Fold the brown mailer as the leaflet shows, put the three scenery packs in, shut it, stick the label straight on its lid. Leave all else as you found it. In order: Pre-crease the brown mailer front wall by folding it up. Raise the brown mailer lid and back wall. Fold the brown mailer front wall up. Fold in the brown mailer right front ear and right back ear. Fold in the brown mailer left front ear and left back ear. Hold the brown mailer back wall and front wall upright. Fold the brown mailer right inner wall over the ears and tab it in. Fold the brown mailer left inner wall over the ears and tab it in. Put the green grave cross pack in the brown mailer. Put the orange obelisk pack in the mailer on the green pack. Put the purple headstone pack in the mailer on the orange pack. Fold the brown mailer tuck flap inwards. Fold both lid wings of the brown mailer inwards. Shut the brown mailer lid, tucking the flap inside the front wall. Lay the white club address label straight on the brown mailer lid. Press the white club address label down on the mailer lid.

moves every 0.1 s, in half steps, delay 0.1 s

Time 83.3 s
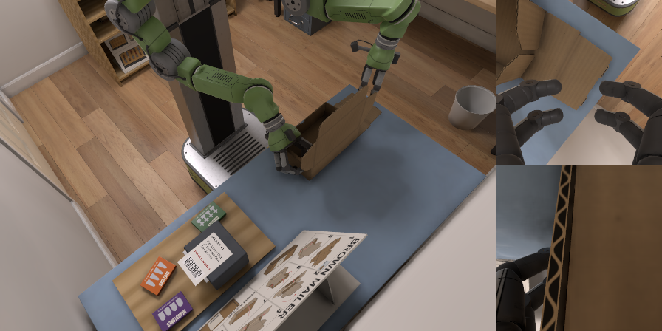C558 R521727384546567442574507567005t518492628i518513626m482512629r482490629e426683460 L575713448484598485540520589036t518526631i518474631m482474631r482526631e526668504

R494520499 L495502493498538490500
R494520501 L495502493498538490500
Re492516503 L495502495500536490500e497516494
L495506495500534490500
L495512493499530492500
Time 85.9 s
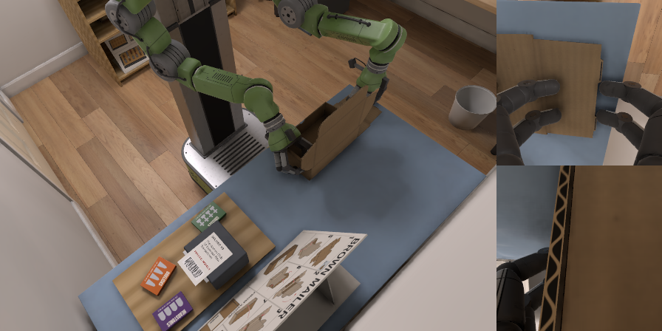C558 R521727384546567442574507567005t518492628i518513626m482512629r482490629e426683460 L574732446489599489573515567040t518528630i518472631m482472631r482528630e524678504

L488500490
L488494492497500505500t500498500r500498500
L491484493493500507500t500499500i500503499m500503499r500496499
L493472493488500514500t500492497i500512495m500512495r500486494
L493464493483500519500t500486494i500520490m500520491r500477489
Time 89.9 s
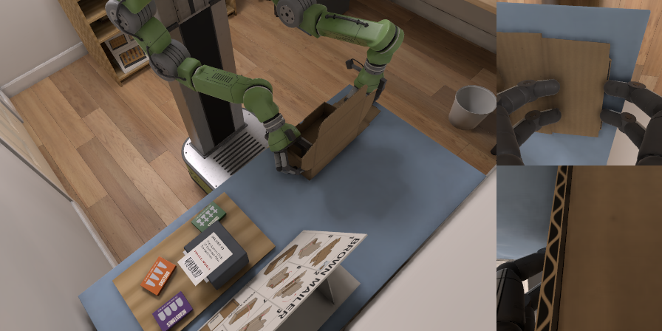C558 R521727384547567442573507567005t518491628i518513626m482511629r482490629e425683460 L572731446488599489572516568043t518533632i518474630m482474630r482533632e523677504

L492474491488500512500t500480491i500520489m500520489r500472486
L490474488486500515500t501486494i500510496m500510496r500479491
L487484486t501494498i500497503m500497503r500489496
L495494495497500505500t500508505i500482510m500482510r500513508
Lt500512505i500480508m500480508r500517508
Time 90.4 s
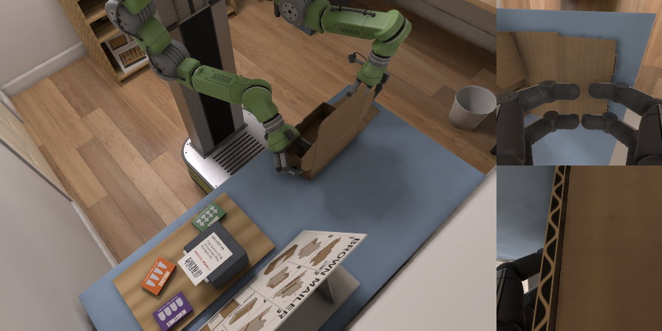C558 R521727384547567443573507568005t518491628i518513626m482511629r482490629e425683460 L571726444479596481570528566012t519518626i518490624m482490624r482512623e525675505

L500500502
Lt500505502m500493501r500507502
hold
R500500500500500500500 Lt500500501
Lt500499499
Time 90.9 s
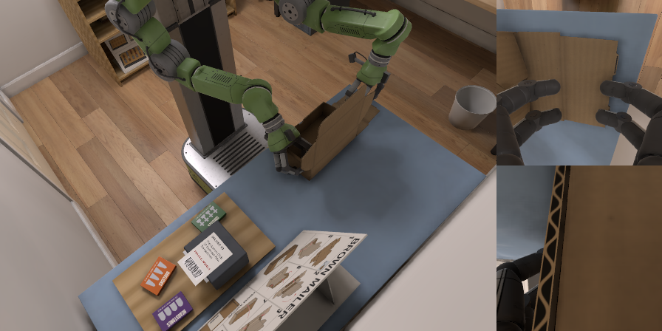C558 R521727384547567443573507568005t518491628i518513626m482511629r482490629e426683460 L571726445479596481569529566041t518529631i518472631m482472631r482528631e525675505

hold
hold
hold
R492512501494502499500e494488503 L496498503e498488502
R490522500491502497500e491492506 L498498502498500500500e498488502
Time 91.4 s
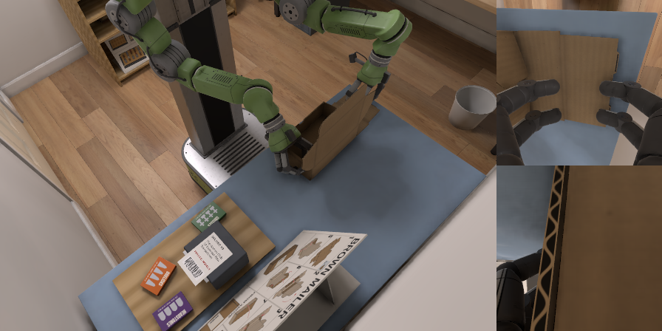C558 R521727384547567443573506568005t518491628i518513627m482512629r482490629e425682460 L571726445479596481569529566040t518528630i518472631m482472631r482528631e525675505

R490522502e491498506 L498498502e498494502
Re491508506 Le500504500
hold
hold
L505498505498500500500t500497500i500503500m500503500r500497500
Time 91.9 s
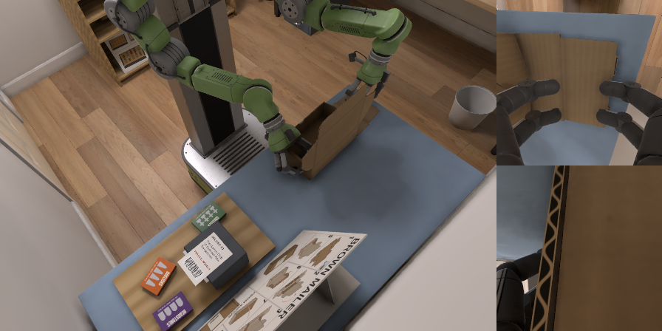C558 R521727384547567442574507567005t518491628i518513626m482512629r482490629e425681460 L571726445478596480569530566040t518528630i518472631m482472631r482528631e525674505

L512496512496500503500t500498500i500503499m500503499r500497499
R492522501 L515496516495500505500t500494498i500510496m500510496r500490496
R495522505 L515496514495500505500t500497500i500503500m500503500r500497500
R499522508 L513498514495500505500t500496499i500507498m500507498r500493498
R502522512 L515496514497500505500t500502501i500498502m500498502r500502502
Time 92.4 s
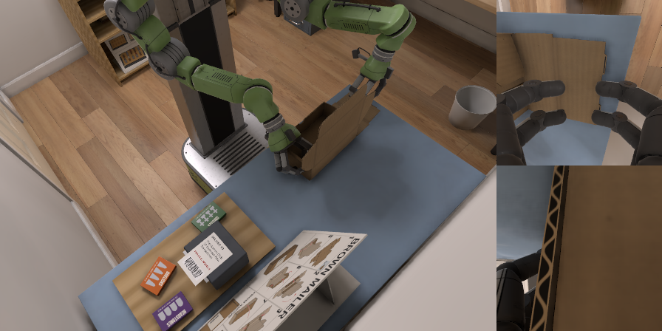C558 R521727384547567442573507567005t518491628i518513626m482512629r482490629e426681460 L574725448475594476568534565029t518523630i518478629m482479629r482522629e527673507

R507522517 L515496514497500505500t500499500i500504500m500503500r500496500
R512522520 L517496515495500505500t500501501i500497502m500497502r500503502
R516522520 L517498515495500505500
R516522520 L515498514495500505500
R516522520493502497500 L514498512497500505500
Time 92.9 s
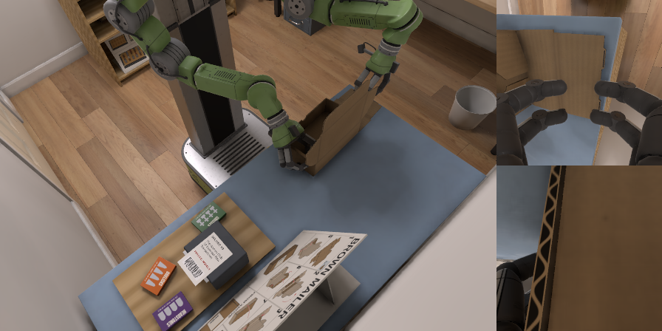C558 R525727389547567442573507568005t518491628i518513626m482512628r482490629e427682459 L577724452471592472567540563029t518523630i518478631m482478630r482522631e530672508

R516522520 L515498514497500505500
R515522518 L515498514495500505500
R513522516 L515500516495500505500
R511522514 L517500513495500507500
R508522513 L517502513493500507500
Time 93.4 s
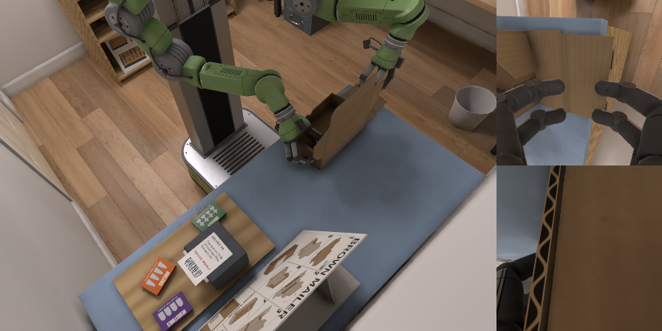C558 R530727393547567442573507568005t518491628i518512626m482512628r482490629e429682458 L581723456467589468565546561030t518523631i518477631m482477631r482523631e533671509

R506522509 L517502513493500507500
L515506514493500507500
R499522504 L512510510495500507500
R498522502 L508516509495500505500
R491522497 L505518505496500503500
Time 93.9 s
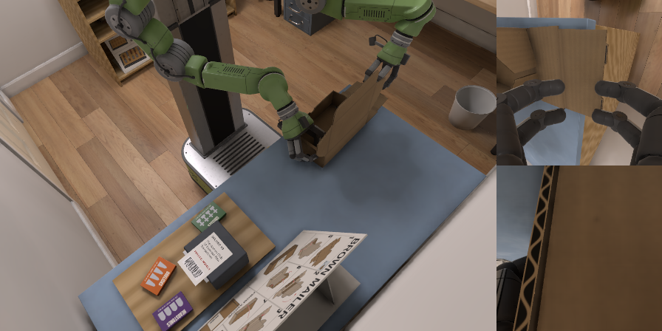C558 R531727395547567442573507568005t518491628i518512626m482511628r482490629e430682458 L584725459461585463561553558030t518523631i518477631m482477631r482523631e538670511

R486522490 L502520502496498503500
R486522490 L502514500498498502500
hold
hold
hold
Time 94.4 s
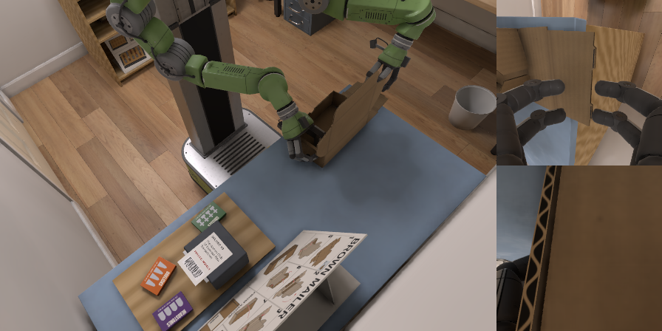C558 R531727395547567442574507567005t518491628i518513626m482512628r482491629e430682458 L585728460460583461560556557030t518523631i518477631m482477631r482523631e538671511

hold
hold
L497498496
L497498494
R489522494
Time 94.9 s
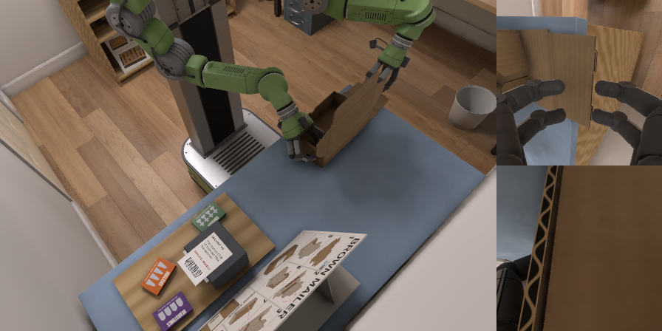C558 R531727394546567442574507567005t518491628i518513626m482512628r482491629e430682458 L585728459460583461560556557030t518523631i518477631m482477631r482523631e538671511

hold
hold
L497516505496500503500
L494530511495498507500
L491534508493498509500
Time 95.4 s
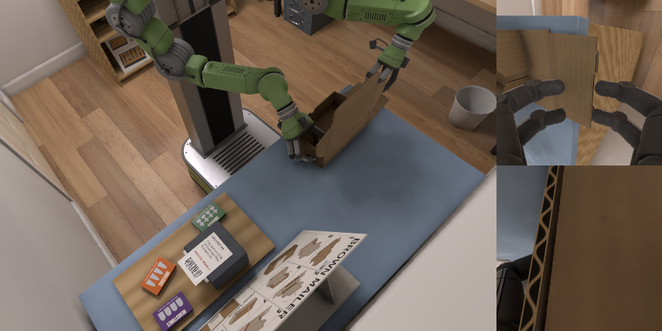C558 R530727394546567442574507567005t518491628i518513626m482512628r482491629e430682458 L585730460459582460559557557030t518523631i518477631m482477631r482523631e539672512

L491526497493498507500
L488514488495500505500
L483504483495500505500
L480496481495500505500
L481494483497500505500t500496500i500503500m500503500r500497500
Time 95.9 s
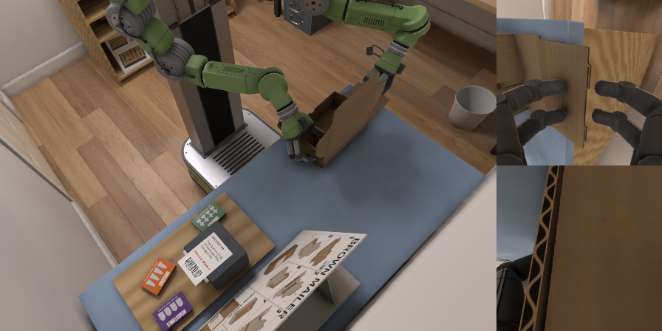C558 R530727394546567442574507567005t518491628i518513626m482512628r482491629e430682458 L582734458454577455555564554030t518523631i518477631m482477631r482523631e539673512

L488486488497500505500t500494500i500505500m500505500r500495500
L493480493t500494500i500505500r500495500
L497474496496500503500i500505500m500505500r500495500
L497472496496500503500t500498500i500505500m500505500r500495500
L498472498495500505500t500498500i500505500m500505500r500495500
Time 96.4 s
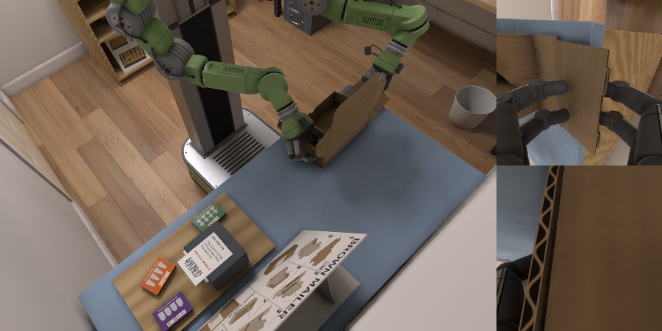C558 R530727394546567442574507567005t518491628i518513626m482512628r482490629e430682458 L580729456452574452553568552017t518517631i518484631m482484631r482517631e538672512

L498470498495500507500t500497500i500505500m500505500r500495500
L500470498495500507500t500496500i500505500m500505500r500500499
L500476498497500505500t500496500i500505500m500505500r500501499
Lt500499500i500505500m500505500
L502498500t500501499i500505500m500505500
